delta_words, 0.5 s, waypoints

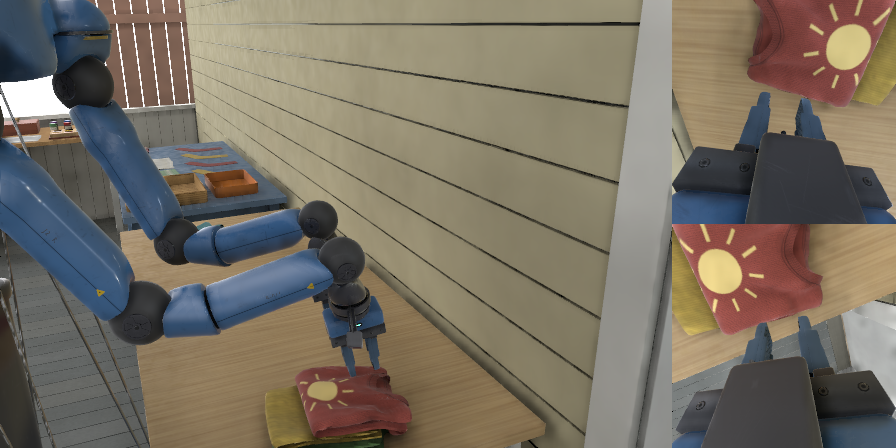R 32 582 923, 15 97 20, 96 -18 20, 32. L 0 581 1061, 20 98 -5, -96 18 -22, 31. Base. Camera 753, -1 33 95, 100 3 0

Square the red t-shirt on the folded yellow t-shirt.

R left 8 near 1 tipleft 1 L left 8 near 2 tipleft 1 B500500500
